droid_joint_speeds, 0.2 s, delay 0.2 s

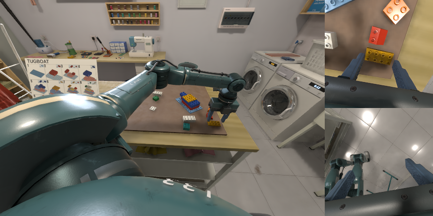R joints 28 105 -8 119 -68 101 -153, 301 -413 229, 0 0 -100, 0 -100 0, 110. L joints 89 24 -96 72 91 -84 87, 555 134 45, -1 1 -100, 64 -77 -1, 62. Torso joints 401. Base. Head 45 41. Camera 89 59 457, 53 53 -66, 71 -71 0

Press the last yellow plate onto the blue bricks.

[0.00, 0.00, 0.00, 0.00, 0.00, 0.00, 0.00, 0.00, -0.02, 0.00, -0.01, 0.01, -0.01, 0.02, 0.00, 0.44, 0.000, 0.000, 0.000, 0.00, 0.00, 0.00]
